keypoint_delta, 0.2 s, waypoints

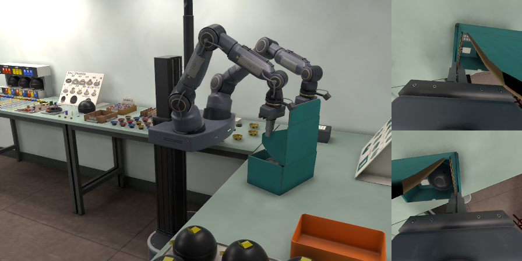R 294 445 1353, -8 99 10, -75 1 -66, 1. L 473 446 1513, -9 99 9, -72 0 -69, 2. Base. Camera 1475, 0 30 95, 100 1 0

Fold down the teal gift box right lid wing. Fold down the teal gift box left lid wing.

R496514512505502492510502501 L483515508508502494499502490 B500500500
